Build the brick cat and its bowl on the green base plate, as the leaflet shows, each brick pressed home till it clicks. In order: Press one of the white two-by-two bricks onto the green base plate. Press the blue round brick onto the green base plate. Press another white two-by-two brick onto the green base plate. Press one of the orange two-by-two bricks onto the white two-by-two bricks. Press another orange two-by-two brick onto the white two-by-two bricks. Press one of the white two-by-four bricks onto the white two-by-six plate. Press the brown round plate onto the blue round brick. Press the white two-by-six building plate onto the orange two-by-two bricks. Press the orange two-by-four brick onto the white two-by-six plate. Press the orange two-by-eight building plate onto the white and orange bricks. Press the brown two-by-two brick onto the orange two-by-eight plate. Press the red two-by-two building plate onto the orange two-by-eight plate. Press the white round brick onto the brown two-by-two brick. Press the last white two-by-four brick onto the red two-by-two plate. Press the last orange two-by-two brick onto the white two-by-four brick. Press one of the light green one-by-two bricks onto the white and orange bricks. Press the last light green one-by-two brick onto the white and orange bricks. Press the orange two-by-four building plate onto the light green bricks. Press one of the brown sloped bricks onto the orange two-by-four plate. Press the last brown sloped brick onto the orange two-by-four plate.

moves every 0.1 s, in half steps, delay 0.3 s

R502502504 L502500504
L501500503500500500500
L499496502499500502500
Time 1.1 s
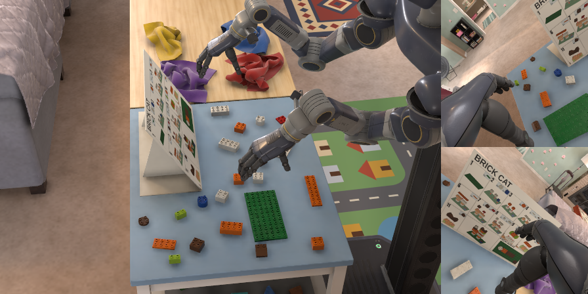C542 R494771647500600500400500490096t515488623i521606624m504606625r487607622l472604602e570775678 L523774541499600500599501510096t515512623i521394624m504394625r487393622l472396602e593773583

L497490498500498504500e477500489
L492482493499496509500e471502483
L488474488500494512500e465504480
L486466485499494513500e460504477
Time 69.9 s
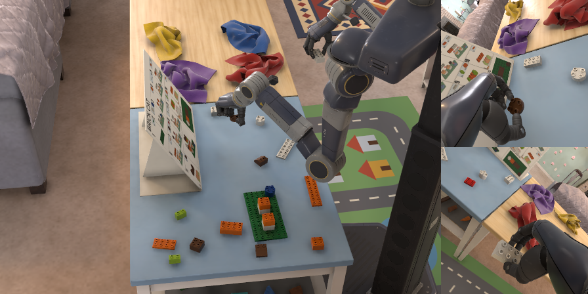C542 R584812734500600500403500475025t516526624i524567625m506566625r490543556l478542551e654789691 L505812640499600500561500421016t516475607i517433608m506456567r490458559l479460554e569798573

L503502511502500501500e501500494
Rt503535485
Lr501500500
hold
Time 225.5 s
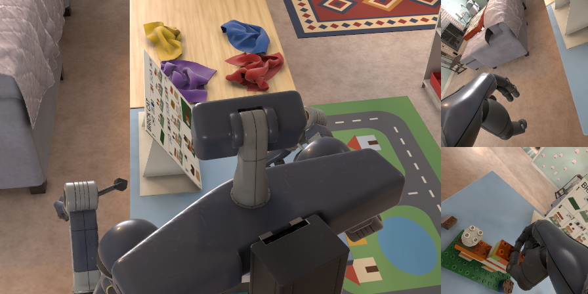C542 R527809564499600500401499489000t519541601i520553602m506544572r490540564l479539557e580783505 L408789508500600500550500413043t515482624i524424625m506425625r490459566l479461560e423790429

R500460496t499495503i499505503m500500502r500500502l500500502
R498462496
R499478497
Rm500500502r500500502l500500502
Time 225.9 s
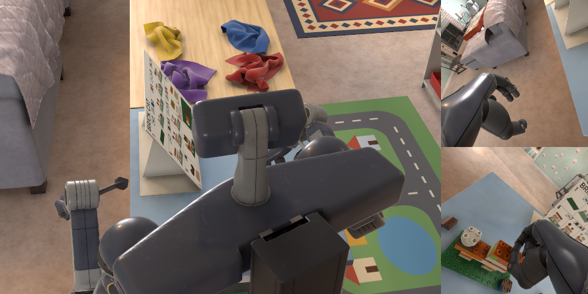C542 R528806564500600500401500489000t519541604i520552605m507544568r490540560l479540555e582782506 L408789509500600499550499413043t515482624i524424625m506425625r490459566l479461560e423790429

Rm500500502r500500502
R501492498t500494500i499506500m500500502r500500502l500500502
R499476497t499487500i498514500m500500502r500500502l500499501
R499462497t498483500i498517500m500500502
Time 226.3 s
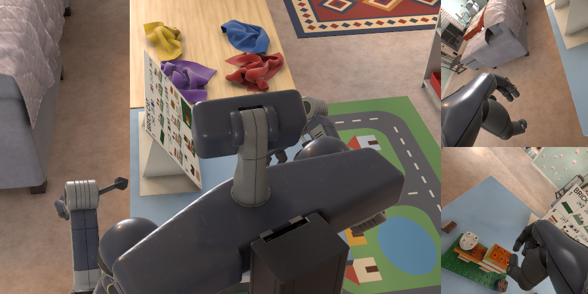C542 R527801564500600500401500489000t518536607i519557608m507544571r490540564l479540558e583780508 L408789509500600500550500413043t515482624i524424625m506425625r490459566l479461560e423790429

R499460497t498490499l500499501
R499468497t499493500
R501482498
hold
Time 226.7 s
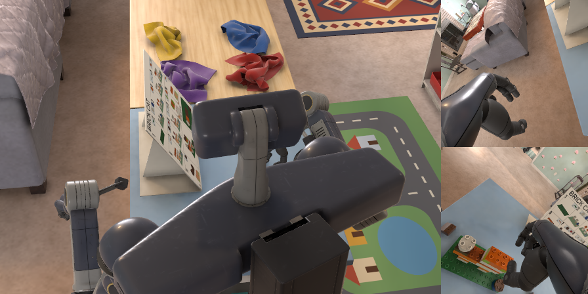C542 R527795564500600500401500489021t516522607i517572608m507543574r490540566l479539559e583779510 L408789509500600500550500413043t515482624i524424625m506425625r490459566l479461560e423790429

hold
R499500497
hold
Ri500501501
Rt501497505i500505507m499500506
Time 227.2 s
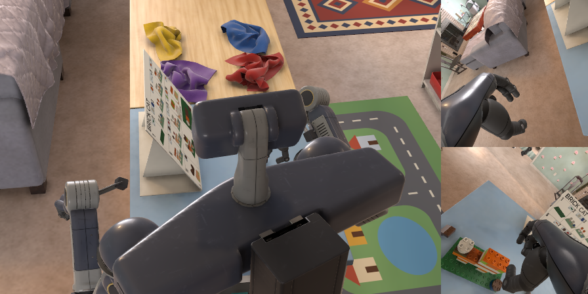C542 R527792564500600500401500489026t516518607i516575608m507543574r490540566l479539560e584777512 L408789509500600500550499413043t515482624i524424625m506425625r490459566l479461560e423790429

Rt502489514i502515515m498505525
Rt502478516i502524515m498529544
Rt497474510i506522508m502552542
Rt500481503i504510502m503556525
Rt499492500i502500501m500538507
Rt499497500i502502500m500518500
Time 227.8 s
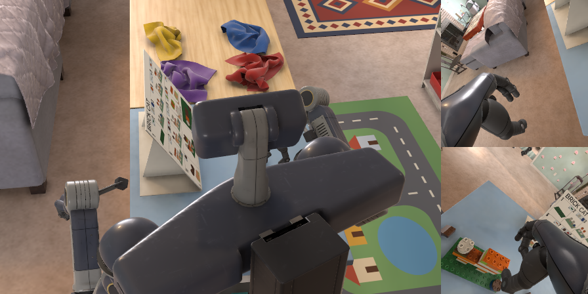C542 R527792564500600500401500489061t518502622i520601623m506554610r490540566l479539560e584777512 L408789509500600500550500413043t515482624i524424625m506425625r490459566l479461560e423790429

hold
hold
Re512490503
Re535472504
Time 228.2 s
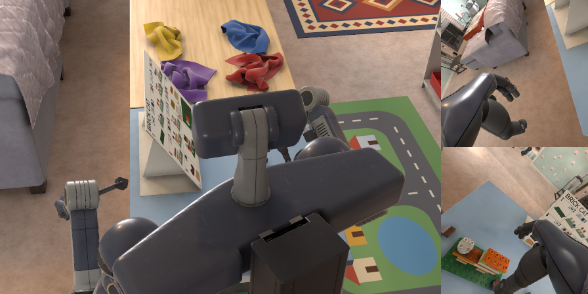C542 R527792564500600500401500489096t516488623i523605624m507605625r490540566l479539560e584777512 L408789509500600500550500413043t515482624i524424625m506425625r490459566l479461560e423790429

Re550456506
Re553446505
Re550442506
Re546438508
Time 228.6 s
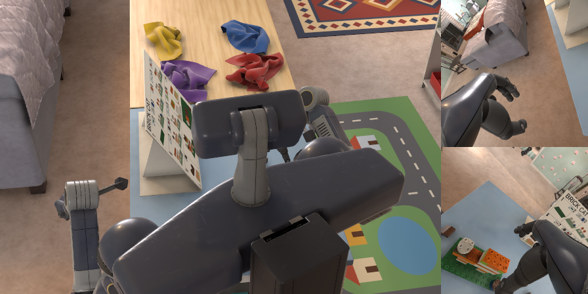C542 R527792564500600500401500488096t515488623i524606624m507607625r490540566l479539560e590772512 L408789509500600500550499413043t515482624i524424625m506425625r490459566l479461560e423790429

Re542434508
Re536430510
Re531428511
Re526424511
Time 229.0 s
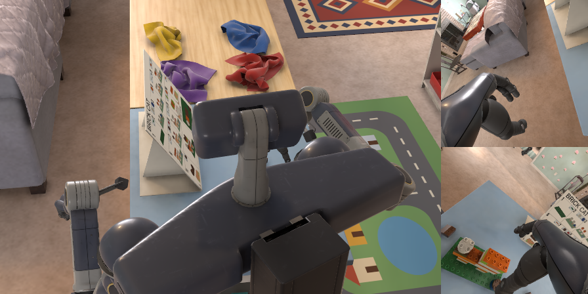C542 R527792564500600500401500488096t515488623i524606624m507607625r490540566l479539560e599762513 L408789509500600500550500413043t515482624i524424625m506425625r490459566l479461560e423790429

Re518424513
Re510424515
R499498495t500508501i500496501m500495500e507426511
R498490480t500516501i500488501m500487500e506452501
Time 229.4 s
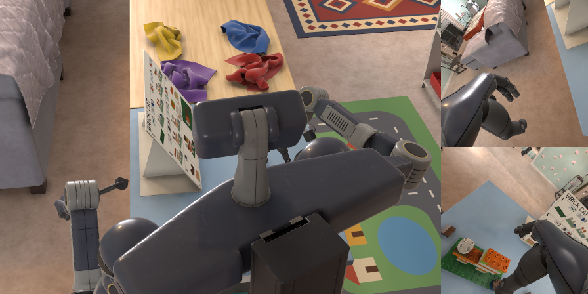C542 R527792564500600500401500488096t515488623i524606624m507607625r490540566l479539560e606745515 L408789509500600499550499413043t515482624i524424625m506425625r490459566l479461560e423790429

R494484462500502500500t500515501i500487501m500487500e514478485
R492486435t500512500i500488500m500487500e523486469
R490492411500502500500t500513500i500489500m500488500e526490460
R487496400500504500500t500513500i500488500m500488500e526490455
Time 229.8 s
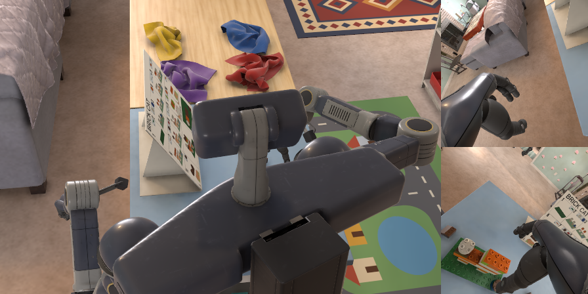C542 R527791562500600500401500489083t515499624i523597626m507598625r490540566l479539560e609730516 L408789509500600499550499413043t515482624i524424625m506425625r490459566l479461560e423790429

R487502400500504500500t500507500i500488500m500488500e521484459 L499498497
R487518404500504500500t500504500i500495500m500495500e520492461
R488536414t500502500i500495500m500495500e512506472
R490558434t500499500i500499500m500499500e506520485
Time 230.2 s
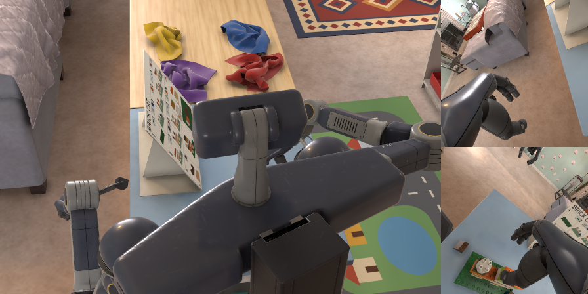C542 R525790545501600500400501491057t515513624i523585625m507585625r490540566l479539560e614727508 L408789509500600500550500413043t515482624i524424625m506425625r490459566l479461560e423790429

R494580455499502502500t500504500i500496500m500497500r500500499l500500499e501534494
R497590477t500501500i500499500r499500500l501500500
R500594493t500507499i500496499m500497499r500500499l500500499
R500590496t500500499i501500500m500499500r500500501l501500500
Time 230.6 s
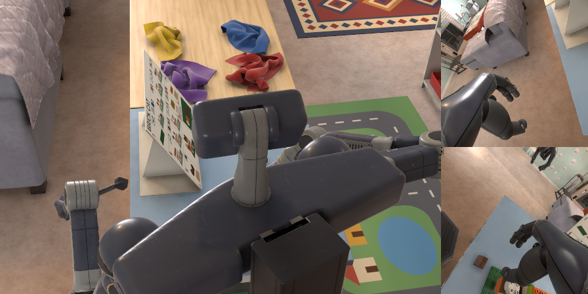C542 R522800526500600500400500493046t515516625i523577626m507577625r490540566l479539560e617730502 L408789509500600499550499413043t515482624i524424625m506425625r490459566l479461560e423790429

R500578496t500499500i500501500
R501556498m500501501e490530506
R500536500
R501518498
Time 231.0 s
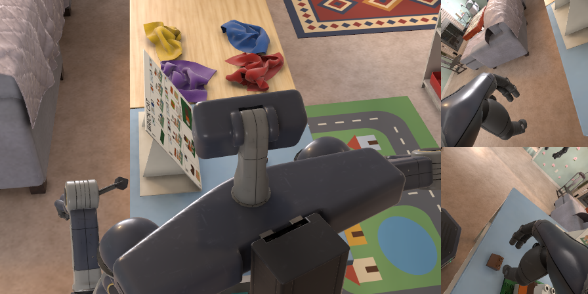C542 R522821524500600500400500494040t515520624i524575625m506575625r490540566l479539559e614743502 L408789509500600499550499413043t515482624i524424625m506425625r490459566l479461560e423790429

hold
hold
hold
hold
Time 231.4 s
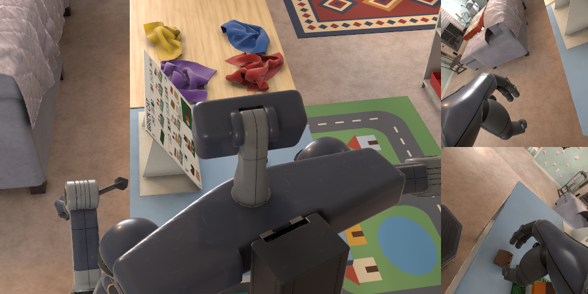C542 R522828524500600500400500494043t515518624i523576625m507576626r490540566l479539559e613745503 L408789509500600500550500413043t515482624i524424625m506425625r490459566l479461560e423790430

R500516500
R499532502
R499534502
R500528500503498499500
R501516498
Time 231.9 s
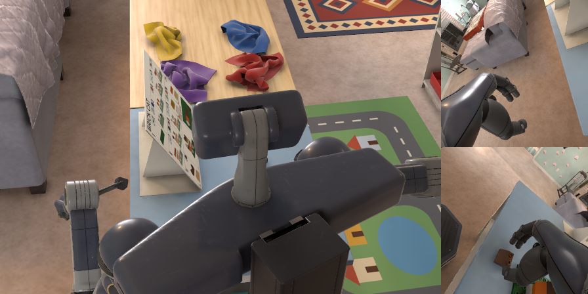C542 R522830524500600500400500494043t515518624i523576625m507576626r490540566l479539559e613746503 L408789509500600500550500413043t515482624i524424625m506425625r490459566l479461560e423790429

hold
hold
hold
Rt500505500i500495500m500495500
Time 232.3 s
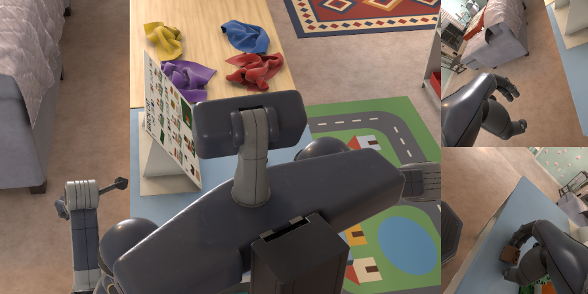C542 R522836525500600501400500493043t515518624i523576625m507576626r490540566l479539559e611750503 L408789509500600499550499413043t515482624i524424625m506425625r490459566l479461560e423790429

hold
Rt500505500i500495500m500494500
Rt500504500i500495500m500494500
Rt500504500i500495500m500494500
Rt500504500i500495500m500494500
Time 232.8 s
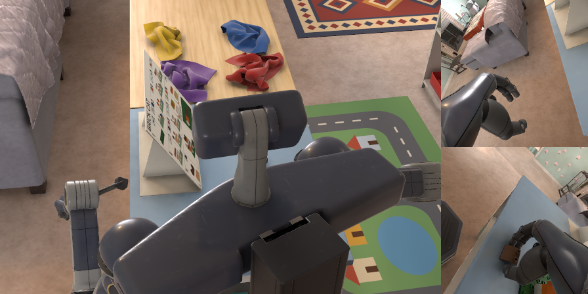C542 R522836525500600501400500493035t515522624i523572625m506572626r490540566l479539559e612750503 L408789509500600500550500413043t515482624i524424625m506425625r490459566l479461560e423790430

Rt500499500i500498500m500500499
Rt501511498i500496499m500495498r500501498l500500499
Rt502522494i499491498m499490496r500500497l500500498
Rt503530490i498487496m499486495l500500497
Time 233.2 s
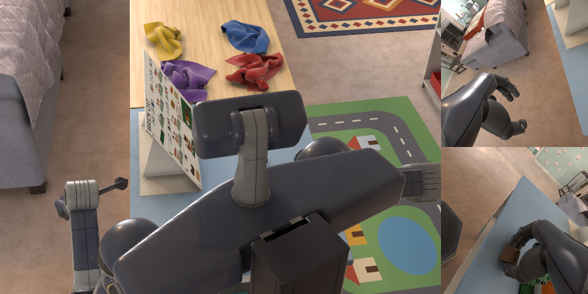C542 R522836525500600501400500493029t515523625i524567626m507567626r490540566l479539559e612750503 L408789509500600500550500413043t515482624i524424625m506425625r490459566l479461560e423790430

R500488500m499486494r500500497
R500468504t502528490i498485495m499485494r500500497l501500497
R501442510r500500497
R503418515r500500497l501501498e511450509
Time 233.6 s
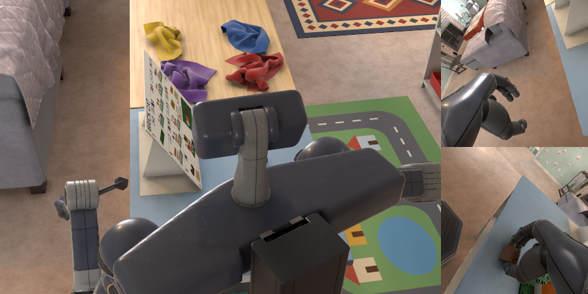C542 R522835525500600501400500493026t516526624i523567626m506566625r490540564l479539557e612750503 L408789509500600500550499413043t515482624i524424625m506425625r490459566l479461560e423790430

R502404520r500500497l500500498e510442511
R502400520500498500500e510444506
R503404527r499501498l500500498e505452507
R504410541497498501500e499462513
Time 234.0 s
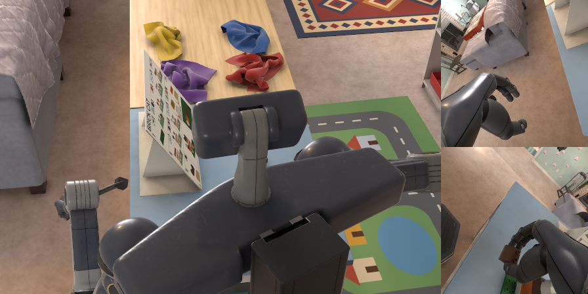C542 R523818529500600501400500493026t515526624i523567625m506566625r491540560l479539554e614739504 L408789509500600500550500413043t515482624i524424625m506425625r490459566l479461560e423790429

R507426560497496501500e491476523
R510446578500496500500r500501499l500501499e484490532
R511468592500496500500e479500541
R511486597500496500500e473508547
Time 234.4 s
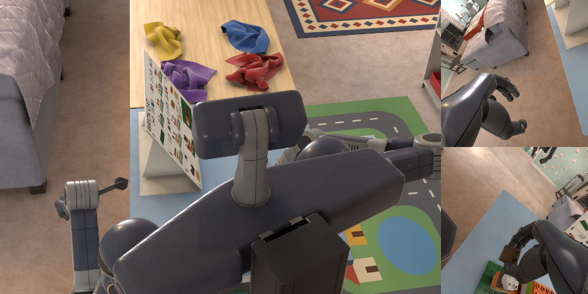C542 R523800536500600500400500491026t515526624i523567625m506566625r490540558l479540552e615731505 L408789509500600500550500413043t515482624i524424625m506425625r490459566l479461560e423790429

R510502594500496500500t501528490r500501499l500501499e466516550
R509514584500496500500e467516545
R508522562
R503528530r499501499l500501500
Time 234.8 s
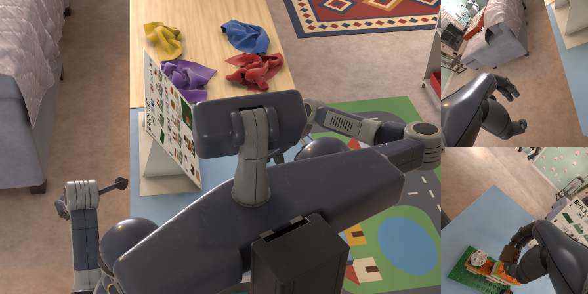C542 R526795557500600500401500488026t515526624i523567625m505566625r490541557l479540551e611731513 L408789509500600499550499413043t515482624i524424625m506425625r490459566l479461560e423790429

R502522508
hold
hold
hold
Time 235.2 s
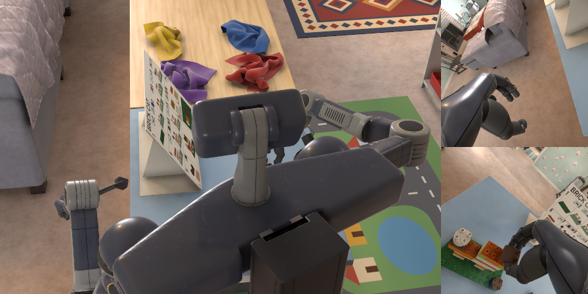C542 R527801568500600499401500487026t515526624i523566625m505566625r490543556l478542551e605736521 L408789509500600499550500413043t515482624i524424625m506425625r490459566l479461560e423790429

hold
R497506498500498500500
R497512498500496500500
R498512496
R499508497
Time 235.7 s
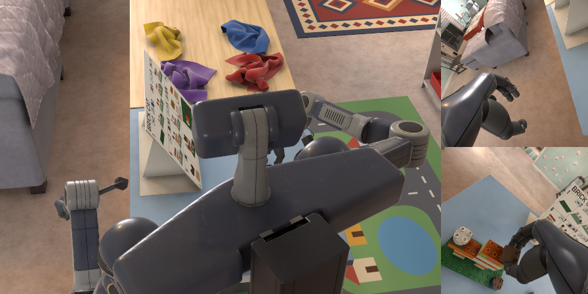C542 R527801568500600500401500487026t515526624i523566625m505566625r489543556l478542551e605736520 L408789509500600500550499413043t515482624i524424625m506425625r490459566l479461560e423790429

R499504497
hold
hold
R501500498
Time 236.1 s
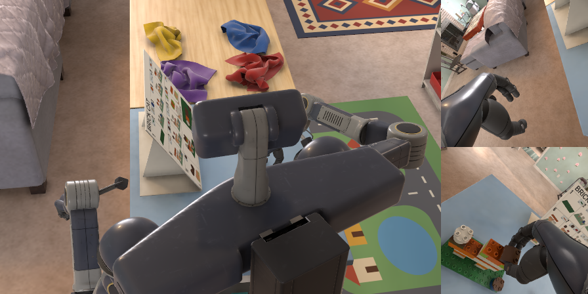C542 R527803568500600500401500485026t514526624i523566625m505566625r489543556l478542551e604737521 L408789509500600500550500413043t515482624i524424625m506425625r490459566l479461560e423790429

R502496497
R502498497
R501502498
R499508497
R499510497
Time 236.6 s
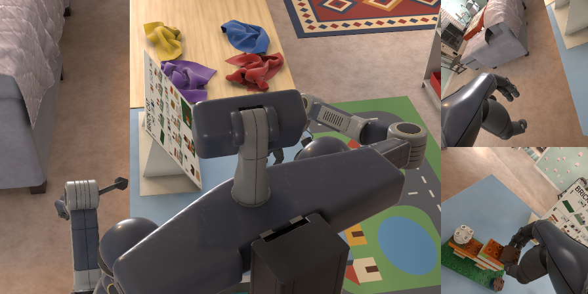C542 R527803568500600500401500485026t514526624i523566625m505566625r489543556l478542551e604737521 L408789509500600499550499413043t515482624i524424625m506425625r490459566l479461560e423790429

R499514497e499500502
R499518497
hold
hold
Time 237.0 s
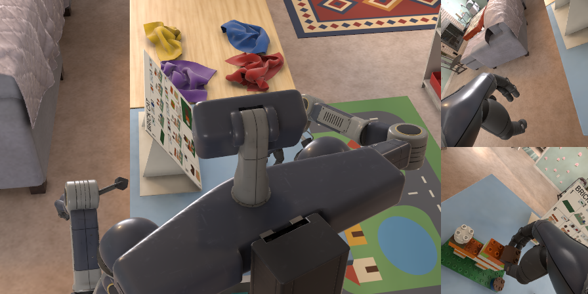C542 R527803568500600500401500485026t514525624i523566625m505566625r489543556l478542551e604738521 L408788508500600500550500413043t515482624i524424625m506425625r490459566l479461560e423790429

R501508498t501515496i500493498m500493498
R501502498t500501500i500500501m500499500
R501500498t500499500i500502500m500501500
R502500497t500498500i500503500m500503500
R502496497t500497500i500504500m500504500
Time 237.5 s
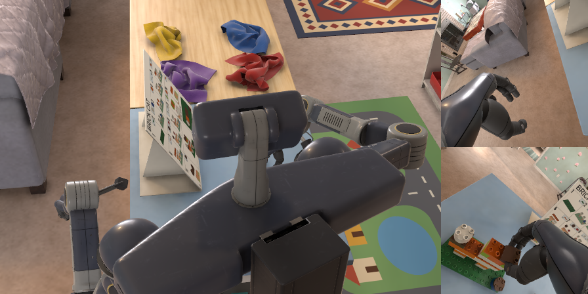C542 R527804568500600500401500485026t514525624i523566625m505566625r489543556l478542551e604737521 L408789508500600500550500413043t515482624i524424625m506425625r490459566l479461560e423790430

R501492498t500493500i500507500m500508500r500499502l500499501
R499474502500506500500t500495500r501497503l501497503
R498460508500518500500t501497500r500498506l500499504
R500468521500538500500m501502500r500499504l501499506e512474491
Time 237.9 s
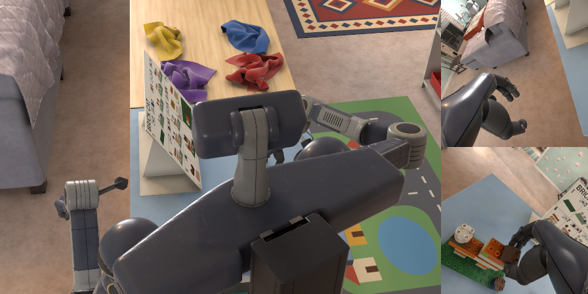C542 R527804568500600500401500485032t514522624i523569625m506569625r489543556l478542551e604737521 L408789509500600500550500413043t515482624i524424625m506425625r490459566l479461560e423790429

R502486532500554500500r500500503l501499505e513472489
R502500536500562500500r500500502l501499504e508474493
R501506538502564501500r500500502e502470501
R501510538502564501500i501501500r500500502e494460510
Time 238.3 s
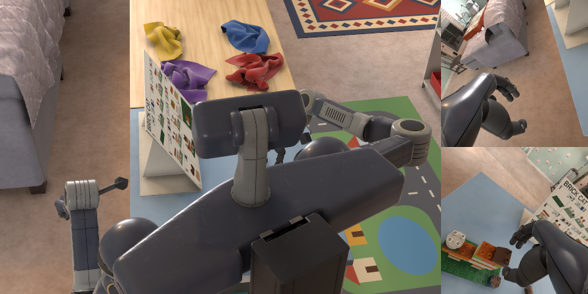C542 R527798572500600499400500506043t515517624i523575625m506576625r490540561l478540556e606732519 L408789509500600500550500413043t515482624i524424625m506425625r490459566l479461560e423790429

R500510535500564500500t500501500r500500502l500500501e486444520
R501508533500560500500r500500502e474434529
R501508531500556500500e467446532
R498508531500556500500e472486528
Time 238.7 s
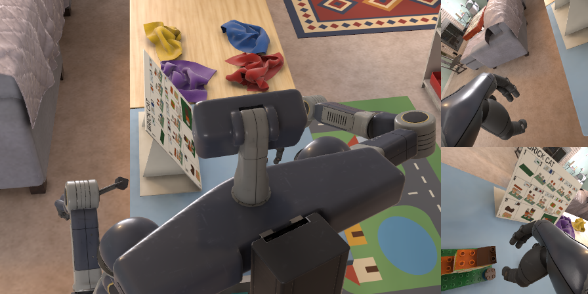C542 R527799580500600499412500547043t515517624i523575625m507576625r490540564l479539559e607726520 L408789509500600499550499413043t515482624i524424625m506425625r490459566l479461560e423790429

R499508534500558500500e480512523
R502508536500562500500e475530527
R501508538501564498500e475538527
R501508538503566499500e464538534
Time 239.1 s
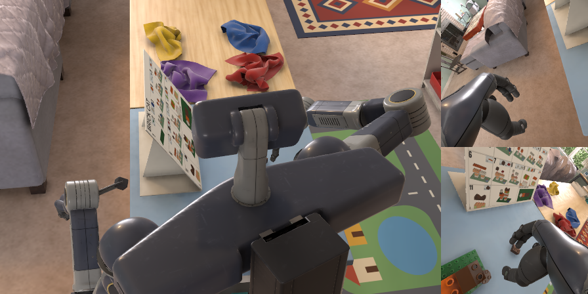C542 R527802589500600499445501584043t515518624i524576625m507576625r490540566l478539560e600717527 L408789509500600499550499413043t515482624i524424625m506425625r490459566l479461560e423790429

R501510538501566498500e453532537
R501510538500566500500e447528539
R501512538500566500500e440526539
R501510538501566498500
